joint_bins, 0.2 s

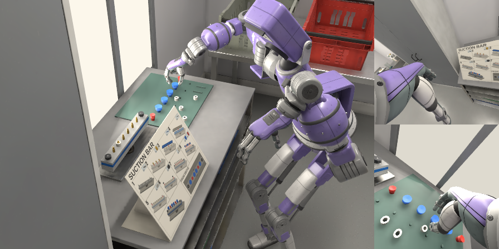R joints 120 110 -102 124 49 -61 65, 366 -503 904, 0 0 -100, 78 -62 0, 32, tips 15 24 125, 24 70 125, 6 70 126, -10 40 66. L joints 113 70 -27 103 81 -114 23, 434 388 1222, 0 0 -100, -100 0 0, 96, tips 15 12 123, 21 -106 124, 4 -106 125, -13 -107 122. Torso joints 396. Base. Camera 953 1166 2033, -28 -73 -62, -93 36 0

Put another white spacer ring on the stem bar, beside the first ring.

119 159 128 150 123 137 124 83 128 128 128 128 128 128 128 128 128 128 128 128 128 128 128 128 128 128 128 255 128 128 128 128 128 128 128 128 128 128 128 128 128 128 128 128
